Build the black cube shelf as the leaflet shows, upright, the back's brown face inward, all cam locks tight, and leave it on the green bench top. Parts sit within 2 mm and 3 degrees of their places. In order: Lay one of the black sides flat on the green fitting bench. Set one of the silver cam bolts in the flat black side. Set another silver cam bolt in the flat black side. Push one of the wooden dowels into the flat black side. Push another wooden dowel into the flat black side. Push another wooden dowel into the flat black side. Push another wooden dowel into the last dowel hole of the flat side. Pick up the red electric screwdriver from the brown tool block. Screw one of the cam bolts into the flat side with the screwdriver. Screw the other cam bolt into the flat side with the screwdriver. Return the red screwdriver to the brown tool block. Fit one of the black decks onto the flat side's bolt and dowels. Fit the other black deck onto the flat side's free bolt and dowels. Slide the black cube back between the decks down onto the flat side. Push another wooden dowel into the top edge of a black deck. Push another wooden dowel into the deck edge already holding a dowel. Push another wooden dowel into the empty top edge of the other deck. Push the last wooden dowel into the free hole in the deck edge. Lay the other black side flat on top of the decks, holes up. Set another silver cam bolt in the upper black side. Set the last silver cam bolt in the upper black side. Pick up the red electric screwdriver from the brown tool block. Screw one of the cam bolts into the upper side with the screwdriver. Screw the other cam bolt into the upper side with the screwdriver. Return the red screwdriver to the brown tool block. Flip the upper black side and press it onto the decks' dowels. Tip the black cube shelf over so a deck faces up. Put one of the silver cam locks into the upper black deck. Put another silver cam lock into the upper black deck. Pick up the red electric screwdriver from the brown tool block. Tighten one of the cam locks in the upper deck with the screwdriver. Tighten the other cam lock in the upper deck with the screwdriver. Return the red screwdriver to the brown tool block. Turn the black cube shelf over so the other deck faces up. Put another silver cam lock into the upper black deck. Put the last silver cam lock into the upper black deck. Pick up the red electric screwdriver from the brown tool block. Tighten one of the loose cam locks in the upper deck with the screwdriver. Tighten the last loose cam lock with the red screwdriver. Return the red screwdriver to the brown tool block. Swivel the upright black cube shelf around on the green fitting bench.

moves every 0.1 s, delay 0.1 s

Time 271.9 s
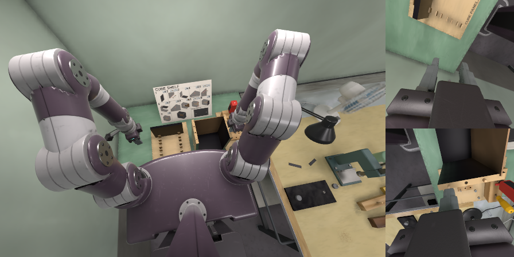C566 R554687327500600500481500598000e554560323 L434680312498600499535499407044e439556299

R500500499e500500501 L552534519501510499500e539532526
L552534519501508499500
L552533519502506499500
L552533519502504499500
L551533518501503499500
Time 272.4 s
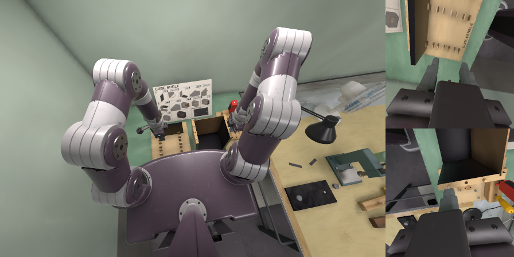C566 R554686327500600500481500598000e554559323 L460696323499600499521499402044e460573310

L549532518
L544529517501501499500
L533521512501501499500
L521513507
L510506503
